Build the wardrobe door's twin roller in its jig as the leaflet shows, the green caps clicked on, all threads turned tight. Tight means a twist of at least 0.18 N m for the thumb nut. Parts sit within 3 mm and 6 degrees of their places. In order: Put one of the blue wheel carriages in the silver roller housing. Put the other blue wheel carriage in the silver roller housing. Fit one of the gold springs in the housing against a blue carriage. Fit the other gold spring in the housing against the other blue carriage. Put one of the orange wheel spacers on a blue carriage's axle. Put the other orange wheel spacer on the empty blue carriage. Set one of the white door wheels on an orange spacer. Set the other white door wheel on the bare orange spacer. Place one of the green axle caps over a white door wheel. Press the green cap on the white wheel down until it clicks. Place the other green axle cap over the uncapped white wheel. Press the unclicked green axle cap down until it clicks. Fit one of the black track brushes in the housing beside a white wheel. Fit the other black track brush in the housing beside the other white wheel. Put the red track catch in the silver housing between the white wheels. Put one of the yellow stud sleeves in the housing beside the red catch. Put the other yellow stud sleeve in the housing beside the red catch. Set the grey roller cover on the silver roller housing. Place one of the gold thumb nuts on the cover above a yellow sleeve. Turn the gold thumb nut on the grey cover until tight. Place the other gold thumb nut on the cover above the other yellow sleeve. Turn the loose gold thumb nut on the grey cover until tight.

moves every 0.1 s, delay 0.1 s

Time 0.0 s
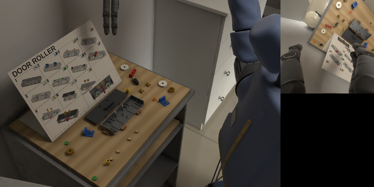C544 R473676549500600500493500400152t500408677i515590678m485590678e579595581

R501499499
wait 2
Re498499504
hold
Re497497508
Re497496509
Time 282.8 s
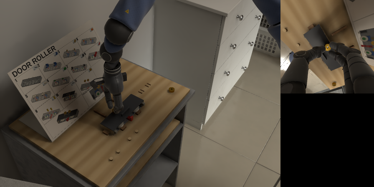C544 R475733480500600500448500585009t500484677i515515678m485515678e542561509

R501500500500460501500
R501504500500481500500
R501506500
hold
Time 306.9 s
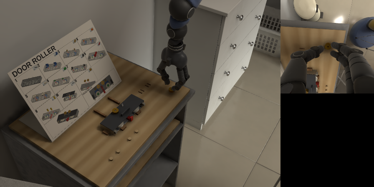C544 R533737519500600500582500443020t500478676i515521678m485521678e596568554

R500499499
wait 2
Rt500496500i500503500m500503500
hold
Ri500503500
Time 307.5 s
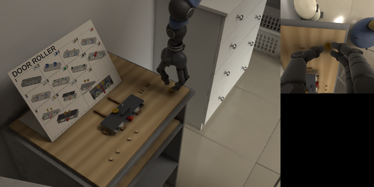C544 R533738519500600500582500443023t500476676i515522678m485522678e596568554

hold
R501499499
R501502499
R501507499
R500511499
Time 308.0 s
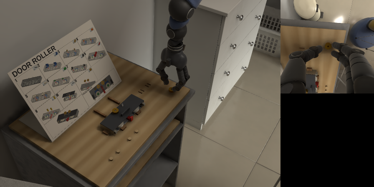C544 R533738519500600500582500443027t500474676i515524678m485524678e595569554

R500513499
R501510499
R501506499
R501501499501501500500
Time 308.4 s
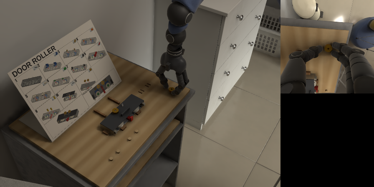C544 R533744519500600500582500443027t500474676i515524678m485524678e592572555

hold
R501501500500500500500m500501500
hold
hold
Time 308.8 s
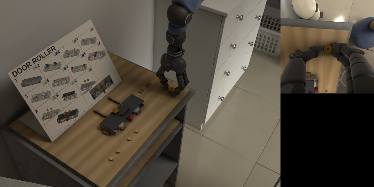C544 R533744519500600500582500442027t500474676i515524678m485523678e592572555

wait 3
Rt500500501i500500501
Rm500501501
Rt500504500i500496500m500496500
Rt500505500i500495500m500495500
Rt500506500m500494500
Ri500494500m500495500
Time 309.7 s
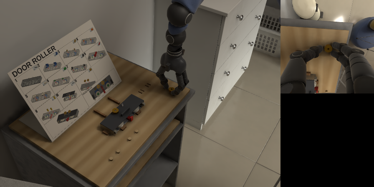C544 R533743519500600500582500442023t500477677i515524679m485520678e592572555

Rt500506500m500495500
Ri500494500
Rt500504498i500497499m500498499
Rt500507497i500496498m500496498
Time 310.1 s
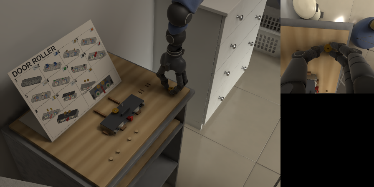C544 R532743519499600501582501442016t500478678i515519679m485516678e592572555

Rt500511496i500494498m500494498
Ri500494498
R503500498
R503499498
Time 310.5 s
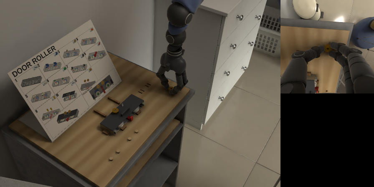C544 R533744519499600501582501442013t500480677i515518678m485515678e592572555

R502495499i500494498m500495498
R501488499
R501482499
R501483499
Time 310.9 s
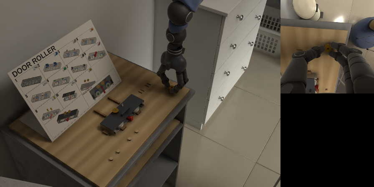C544 R533740519500600500582500442013t500481677i515518678m485515678e594569554

R501487500
R500493500
hold
hold
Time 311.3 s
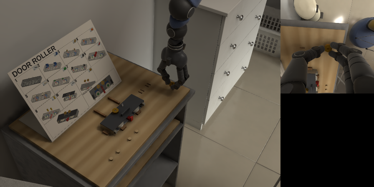C544 R533737519500600500582500442013t500481677i515518678m485515678e596567553

hold
R498492497500496500500
R493486494500490500500
R484481489500480500500
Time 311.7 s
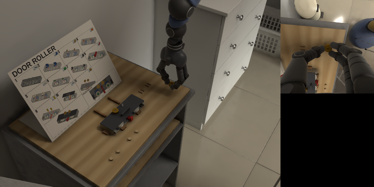C544 R531734518500600500586500448013t500481677i515518678m485515678e597565552

R476480485500471500500
R471483482500466500500
R469487480500463500500
R467491480500462500500
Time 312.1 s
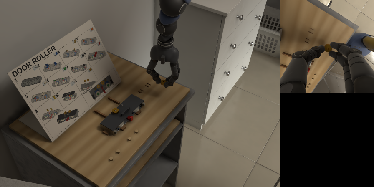C544 R520727511501600500600499494013t500481677i515518678m485515678e589563548

R468493481500462501500
R469495481500462501500
R469497480500461501500
R469498480500462501500
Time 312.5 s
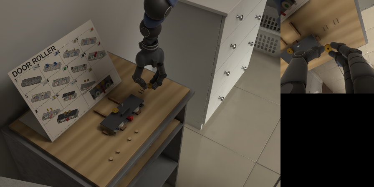C544 R505725503500600500587499549013t500481677i515518678m485515678e576565543

R469499481500462500500
R469501481500462500500
R469503481499462501500e468507485
R471506482499464501500
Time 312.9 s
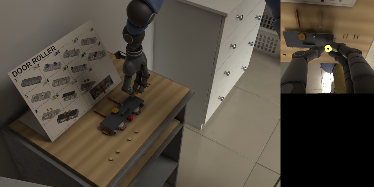C544 R493726495501600501553499585013t500481677i515518678m485515678e566567538

R474508484500467501500
R481509487500475501500
R488507492499484501500
R495503496499492501500
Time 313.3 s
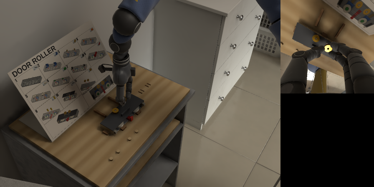C544 R482731489501600500511499599013t500481677i515518678m485515678e553570531

hold
R502498500
hold
hold
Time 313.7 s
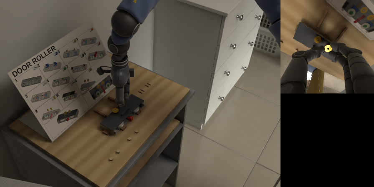C544 R482731488500600500508500600013t500481677i515518678m485515678e552570531

hold
hold
Rt500508497m500493497
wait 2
R502499500
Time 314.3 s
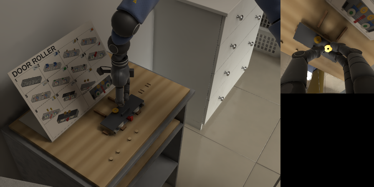C544 R482731489500600500509500600013t500481677i515518678m485515677e552570531

R502500500500501500500
R502502500500502500500
R502503500
R502505500
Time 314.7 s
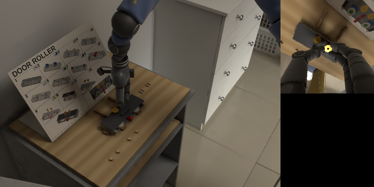C544 R482732489501600500510500599013t500481677i515518678m485515677e552571531

R501505500
R501504500
R501502499500501501500
R502501499
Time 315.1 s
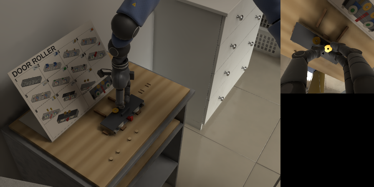C544 R482735489501600500510500599013t500481677i515518678m485515677e551573532

hold
R501498500
hold
Rt500506498i500495498m500496498
Rt500502499i500498499m500498499
Rt500499500i500501500m500501500
Rt500498500i500502500m500502500
Rt500497500i500503500m500503500
hold
Rt500499500i500502500m500502500
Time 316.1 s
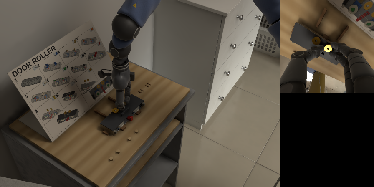C544 R482735489500600500511500599020t500477677i515521678m485518677e551573532

Ri500501500
R501498500500499500500
R501496501500498500500m500502500
R501494501500495500500
R502493501500483500500m500502501
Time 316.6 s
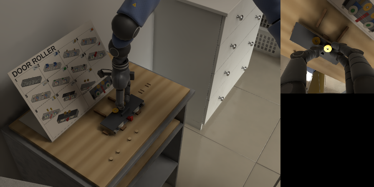C544 R482734489500600500507500600021t500477677i515522678m485520677e551572532

R502493501501471500500
R501494500501470500500
R501495500500476500500m500501500
R501497500499486500500
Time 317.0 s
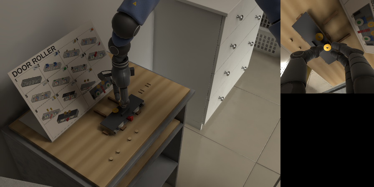C544 R482732489500600501469499595022t500477677i515522678m485521678e551568527

hold
hold
hold
Rt500506500i500495500m500495500
hold
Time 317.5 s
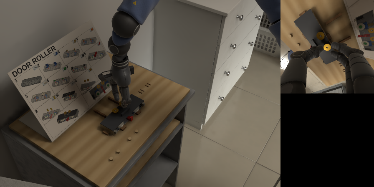C544 R482732489500600500464500593022t500477677i515522678m485522678e551567527

Rt500506500m500495500
Rt500506500i500495500m500495500
Rt500505500i500495500m500495500
Rt500506500i500495500m500495500
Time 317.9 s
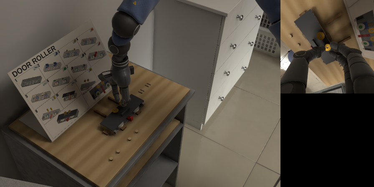C544 R482732489500600500465500594008t500485677i515516678m485515678e551567527

Rt500506500i500495500m500494500
Ri500495500m500494500
R501500500t500501500i500495500m500495500
R501502500t500505497i500497498m500497498
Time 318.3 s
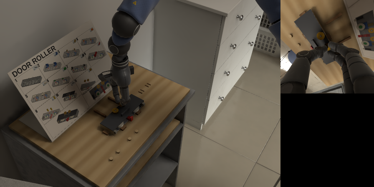C544 R482732489500600500465500594000t500489678i515511679m485510679e551567527

R502503499t500509496i500495497m500494497
R502505499t500513494i500492496m500491495
R501505500500511501500
R501505500500531500500
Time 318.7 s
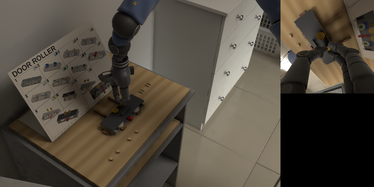C544 R482733489500600500470500595000t500490677i515512678m485511679e551568528

R501505500500545500500e498519515
R501505500500551500500e499519516
R502504500500551500500
R502504500500551500500
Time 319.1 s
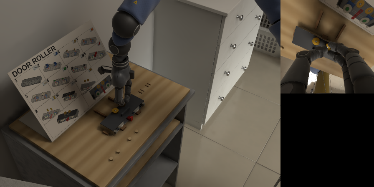C544 R482733489500600500538500592000t500490677i515512678m485512678e553574534

R502504500500552500500
R502504500500551499500
R502504500500551499500
R502504500500551500500
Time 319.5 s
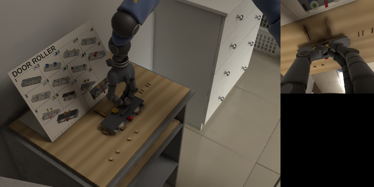C544 R482733489500600500591500542000t500490677i515512678m485512678e554581541

R502504500500551500500
R502504500500551499500e498519511
R502504500500551499500e497518510
R503504500500551500500e498519510
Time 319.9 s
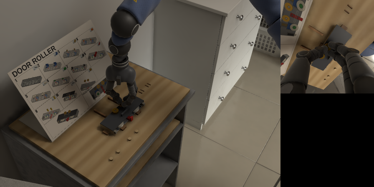C544 R481733489500600501595501468000t500490677i515512678m485512678e555587546

R503504499499551500500
R503504499499551500500
R502504499499551499500
R502504499499551499500
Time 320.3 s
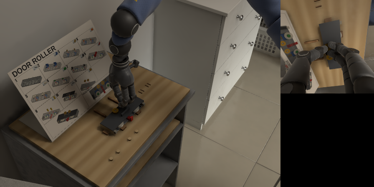C544 R482733489499600501549501413000t500490677i515512678m485512678e556593550

R502504499499551499500
R502504499500550500500
R502504499500549500500
R502504499499548500500
